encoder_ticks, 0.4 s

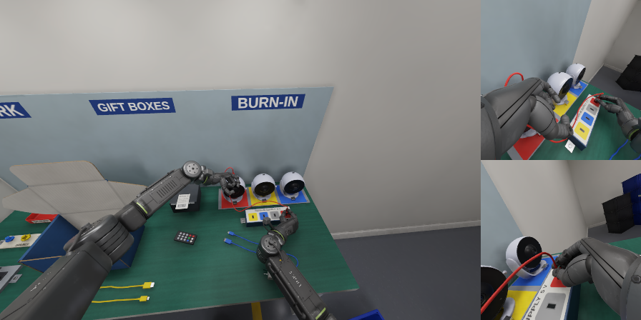R joints 0 8 -27 93 -70 -73 156, 514 -234 857, 91 -14 -39, -8 -98 15, 0, tips 15 35 103, 21 45 106, 5 47 106, -9 36 47, -19 35 43. L joints 57 20 -62 62 105 -54 2, 571 -26 953, -47 -61 -64, -82 57 6, 15, tips 14 -20 91, 14 -59 91, 5 -37 62, -8 -34 55, -18 -33 50. Torso joints 779. Base. Camera 137 -7 1461, 78 -6 -63, -8 -100 0
2045,2145,1746,3107,1254,1220,3820,0,15,35,103,21,45,106,5,47,106,-9,36,47,-19,35,43,2696,2276,1343,2759,3246,1438,2069,15,14,-20,91,14,-59,91,5,-37,62,-8,-34,55,-18,-33,50,779,0,0,2048

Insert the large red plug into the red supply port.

2052,2135,1747,3081,1251,1219,3835,0,23,79,63,12,16,88,2,17,85,-9,36,47,-19,35,43,2697,2273,1343,2751,3248,1436,2066,15,15,-19,90,13,-58,92,5,-36,61,-8,-34,55,-17,-33,50,779,0,0,2048
